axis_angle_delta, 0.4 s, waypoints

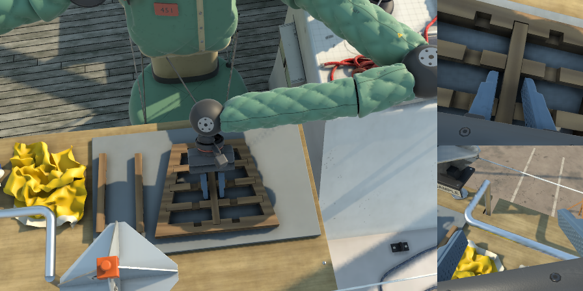R 622 -479 347, 81 19 -56, 42 -86 31, 110. L 659 20 38, 62 -2 -79, -3 -100 0, 30. Camera 1072 -35 1212, -42 7 -91, 13 99 1

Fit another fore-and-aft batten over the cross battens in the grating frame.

right position: 0.0 0.0 0.0; rotation: -0.49 -0.87 -0.01 0.1
left position: -0.1 -1.7 3.9
